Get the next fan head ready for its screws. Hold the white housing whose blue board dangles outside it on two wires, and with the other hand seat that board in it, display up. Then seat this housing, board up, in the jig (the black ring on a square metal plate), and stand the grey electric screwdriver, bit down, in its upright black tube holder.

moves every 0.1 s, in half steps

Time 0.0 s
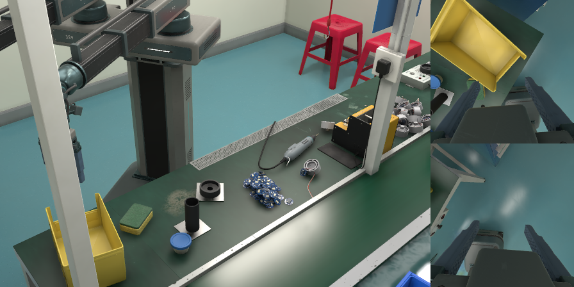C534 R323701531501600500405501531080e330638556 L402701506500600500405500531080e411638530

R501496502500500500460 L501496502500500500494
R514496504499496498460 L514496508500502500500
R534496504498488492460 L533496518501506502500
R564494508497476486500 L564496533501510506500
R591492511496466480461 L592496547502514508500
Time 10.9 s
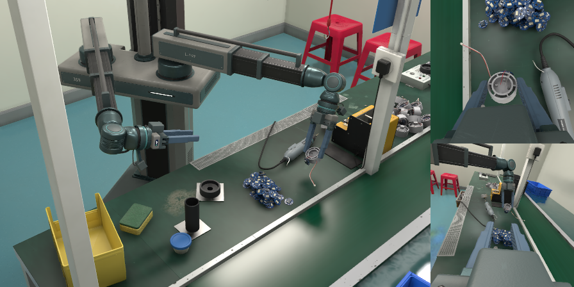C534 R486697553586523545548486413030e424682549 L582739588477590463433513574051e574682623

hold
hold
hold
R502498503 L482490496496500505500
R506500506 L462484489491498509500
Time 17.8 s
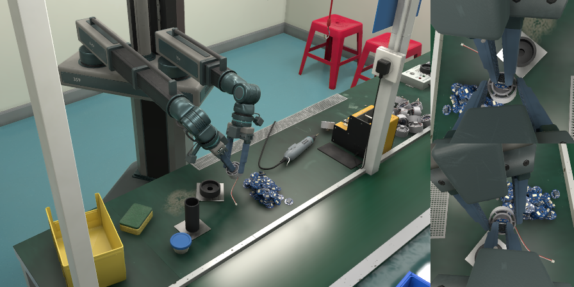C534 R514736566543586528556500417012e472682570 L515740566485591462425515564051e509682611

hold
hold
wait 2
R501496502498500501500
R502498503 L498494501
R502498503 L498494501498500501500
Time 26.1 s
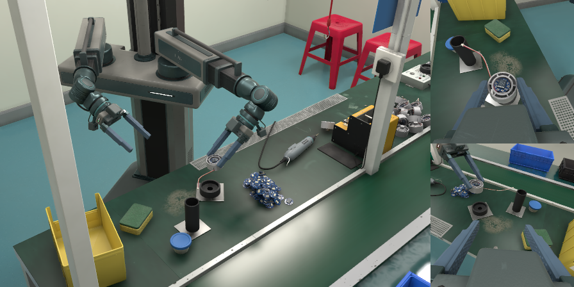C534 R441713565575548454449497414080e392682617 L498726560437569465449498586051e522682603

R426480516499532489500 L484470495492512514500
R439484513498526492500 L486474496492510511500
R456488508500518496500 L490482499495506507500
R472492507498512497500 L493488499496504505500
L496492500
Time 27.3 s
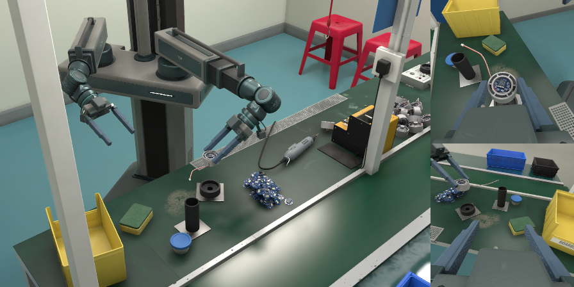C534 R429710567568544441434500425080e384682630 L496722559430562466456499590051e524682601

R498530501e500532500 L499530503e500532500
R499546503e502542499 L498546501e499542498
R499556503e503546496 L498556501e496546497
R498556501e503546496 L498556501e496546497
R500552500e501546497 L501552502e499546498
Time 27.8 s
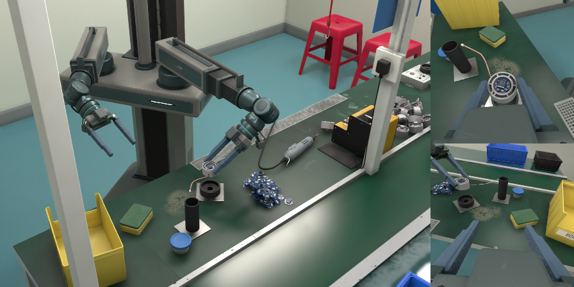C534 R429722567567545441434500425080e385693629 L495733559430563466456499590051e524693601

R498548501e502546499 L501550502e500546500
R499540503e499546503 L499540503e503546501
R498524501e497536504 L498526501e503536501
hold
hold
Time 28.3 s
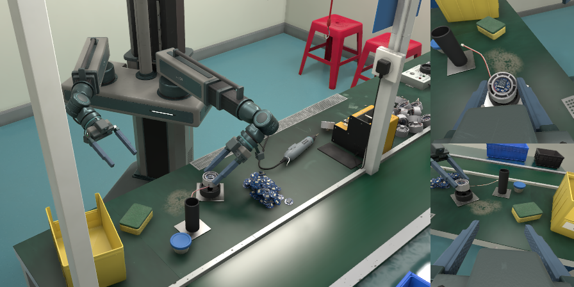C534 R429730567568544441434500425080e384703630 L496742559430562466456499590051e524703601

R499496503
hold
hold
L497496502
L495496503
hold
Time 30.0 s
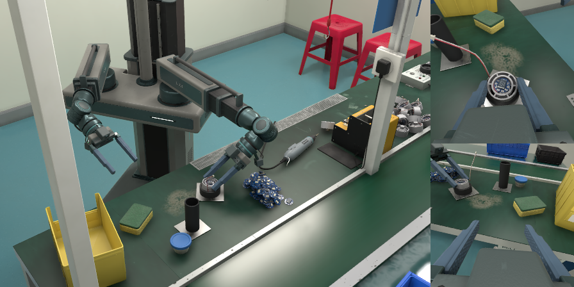C534 R429738567568544441434500425080e384710630 L495749560429562465456499590051e524710601

L497500499502500499500
hold
R500498500
L498498501500500500500
hold
hold
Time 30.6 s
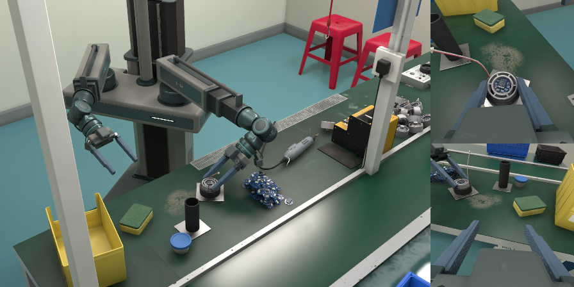C534 R429738567567544441434500425080e384710630 L495749560430562465456499590051e524710601

hold
hold
hold
hold
hold
L498498501500500500516
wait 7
R498496501 L501496502
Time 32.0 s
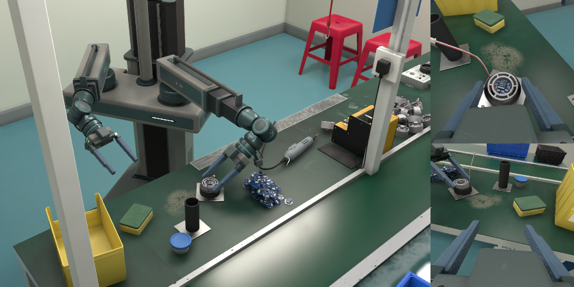C534 R429738567568544441434500425080e384710630 L495749560430562465456499590067e524710601

R498488501e500490500 L501488502e500490500
R499474503e500476500 L498474501e500476500
R499456503e501462502 L498456501e500462500
R499444503e499454503 L498444501e503454501
R498438501e498452501 L499438503e504452503
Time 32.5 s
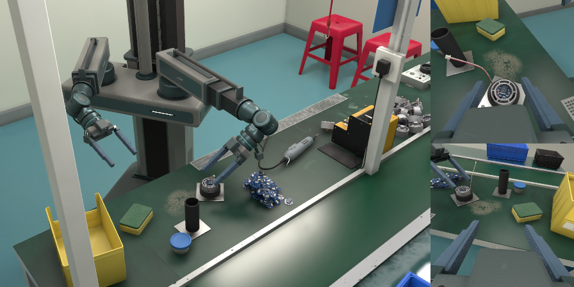C534 R429729567568543440434500425080e384703630 L495740560429561465456499590067e524703601

R498442501e498454501 L499442503e504454503
R500444500e500454500 L498442501e503454501
R501444502e500454500 L498444501e500454500
R499446503e500454500 L498446501e500454500
R499450503e500454500 L499450503e500454500
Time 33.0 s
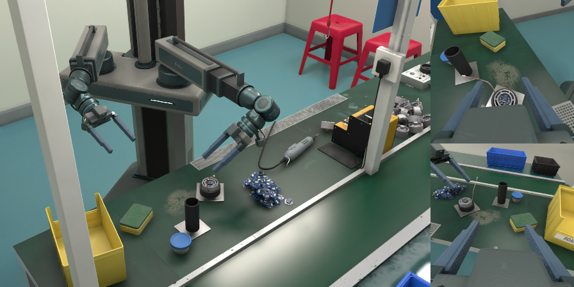C534 R429717567568542440434500425080e384690630 L495729560429561465456499590067e524690602

R498460501e503456496 L498458501e495456498
R498476501e501472497 L498476501e497472499
hold
hold
hold
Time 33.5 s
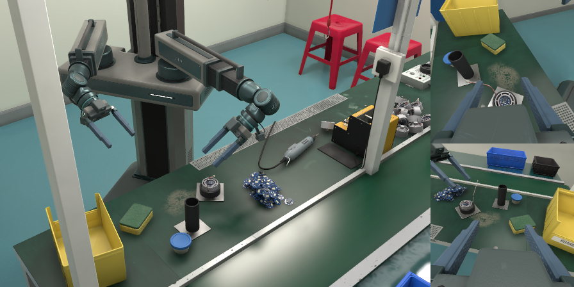C534 R429712567568544441434500425080e384684630 L495724560430562466456499590067e524684601

hold
L508502507502488499500
L520508512506474494500
L537516521510456492500
L549520526511442491500
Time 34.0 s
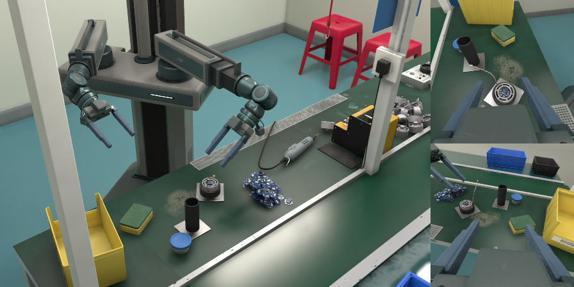C534 R429712567568544441434500425080e384684630 L501726562441566454436497577067e522684608

L557518532511432491500
L561516532509430491500
L573516524510432492500
L581516514510432494500
L588518511513432495500
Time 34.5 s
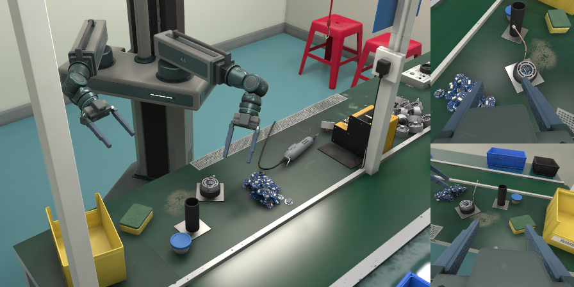C534 R429712567568544441434500425080e384684630 L519731568480574436403496526067e515684626

L588520511514432497500
L586520514516432500500
L577518519516432500500
L573514524512432498500
L572508526510430497500
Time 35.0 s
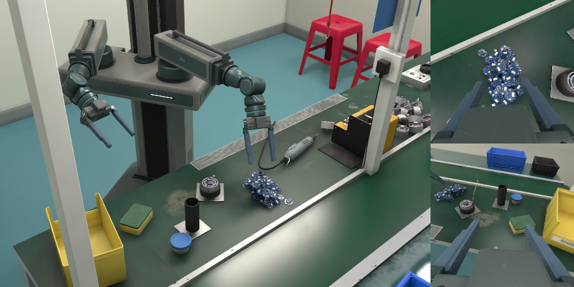C534 R429712567568544441434500425080e384684630 L538736572514581444404497472067e512684626

L570504535506430499500
L562502546504430503500
L551504559505430504500
L542508568507430508500
L532510574508430510500
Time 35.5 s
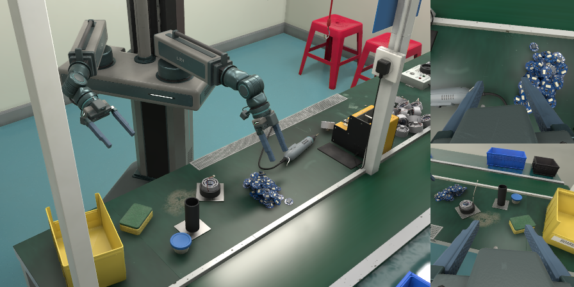C534 R429712567568544441434500425080e384684630 L554738587542585469444497417067e511684625

L526510579507430508500
L521506582506432506500
L521504582505432504500
L530502570502430503500
L540502556500430504500
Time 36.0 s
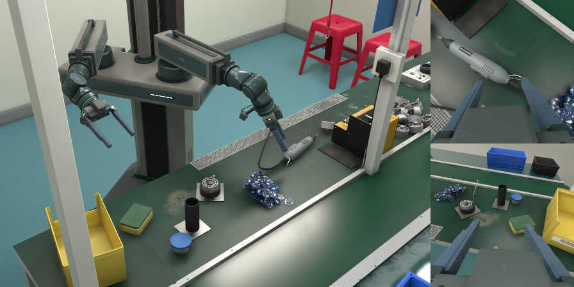C534 R429712567568544441434500425080e384684630 L561740606547589500502499400067e514684625

L544504546498430508500
L545506544496430509500
L544506546498430508500
L543504545498432508500
L538502540499438507500
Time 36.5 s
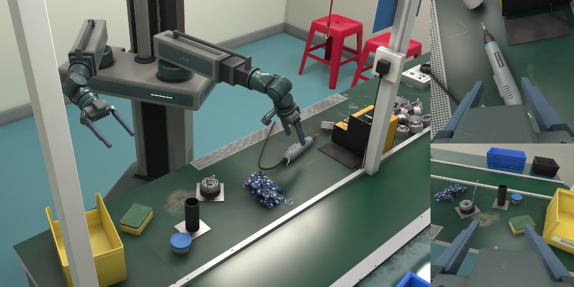C534 R429712567568544441434500425080e384684630 L572742616534592521555498416067e532684620

L533500534500448504500
L523498524499462503500
L513498516501476502500
L505498509500488500500
hold
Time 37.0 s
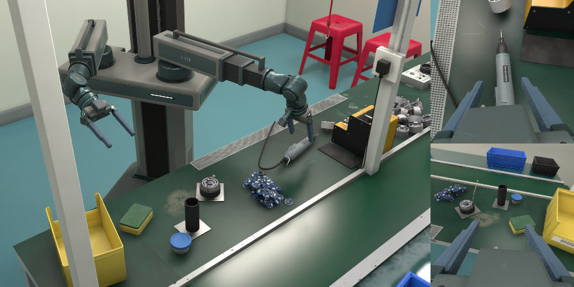C534 R429712567568544441434500425080e384684630 L578743622523593529578500438067e543684619

L498496501
hold
L500498500
R501508502e500510500 L498508501e502510499
R499524503e500526500 L498524501e502526499
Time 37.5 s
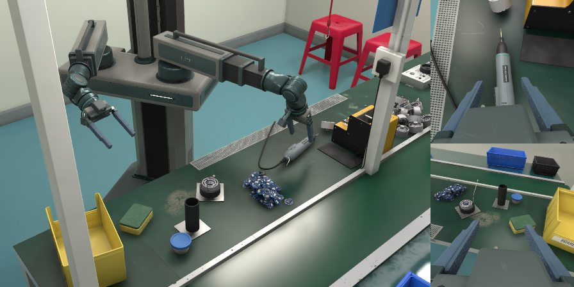C534 R429713567568544441434500425080e384685630 L578744622524593529578500437067e543685619

R498542501e500540500 L498540501e503540501
R498550501e501546497 L500548500e503546501
R498548501e501548497 L498548501e503548501
R498538501e500544500 L498540501e499544498
R498524501e500528500 L498524501e499528498
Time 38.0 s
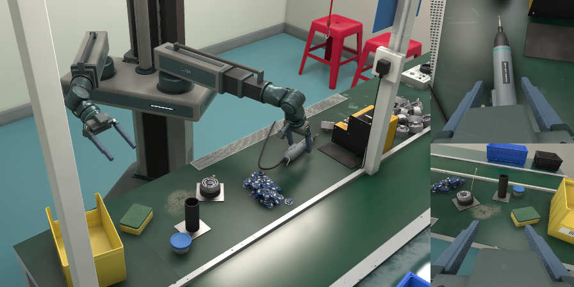C534 R429725567568544441434500425080e384697630 L578756622524593529578500437067e543697619

hold
hold
hold
hold
L499498503500500500460
L499498503500500500460
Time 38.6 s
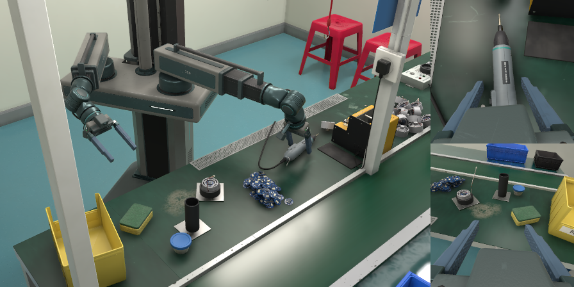C534 R429725567567544441434500425080e384698630 L578756622524593529578500437067e543698619

L498498501500500500460
hold
hold
L498498501500500500460
L498498501500500500460
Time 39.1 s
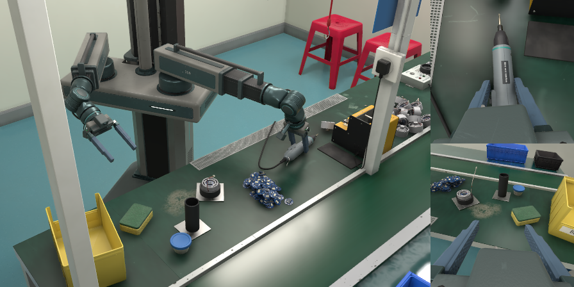C534 R429725567567544441434500425080e384698630 L578756622524593529578500437042e543698619

L498498501500500500490
L499498503500500500490
L499498503500500500490
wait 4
R498494501 L498494501
R498484501e500488500 L498484501e500488500
R498470501e500474500 L498470501e500474500
R499456503e500462500 L498454501e499462498
R499444503e499454503 L498440501e495454496
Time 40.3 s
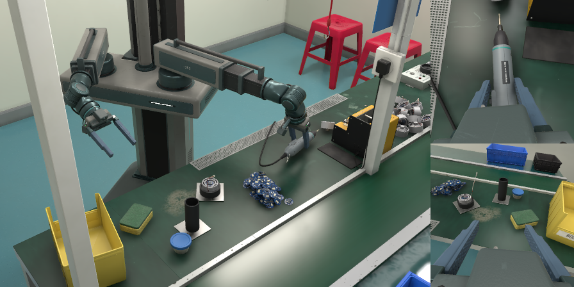C534 R429719567568544441434500425080e384693630 L578750622524593530578500437042e543693619

R497438502e497452504 L498434501e494452494
R497440502e497454502 L498436501e497454495
R498444501e498454501 L498438501e498454497
R499444503e500454500 L498438501e499454498
R498444501e500454500 L498438501e499454498
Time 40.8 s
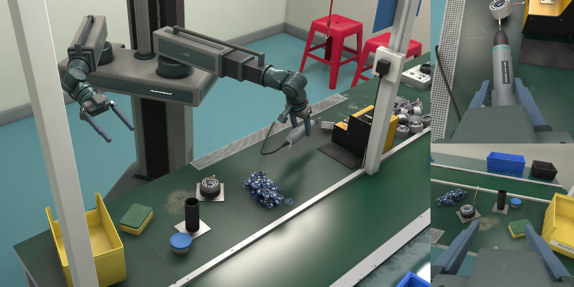C534 R429706567568542440434500425080e384680630 L578737622525592531578500437042e542680618

R498446501e500454500 L498438501e499454498
R498446501e500454500 L498438501e499454498
R499448503e500454500 L498440501e500454500
R499450503e500454500 L498442501e501454502
R497456502e502454499 L498450501e503454505
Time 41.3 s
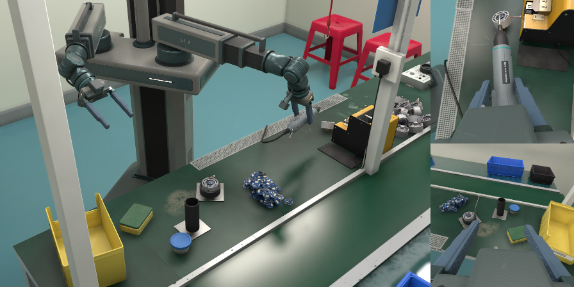C534 R429694567568543440434500425080e384668630 L578724622524592531578500437042e542668618

R497468502e501466497 L498462501e503466505
hold
hold
R498500501
hold
